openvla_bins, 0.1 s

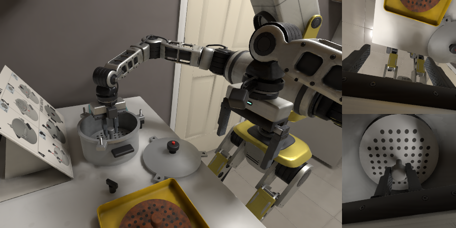R -226 63 716, -7 87 49, 81 -23 53, 27. L 153 66 411, -8 87 49, -52 -45 72, 110. Base. Camera 501, 7 -87 -49

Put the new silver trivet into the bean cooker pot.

128 130 129 128 128 128 0 128 128 128 128 128 128 255 128 128 128
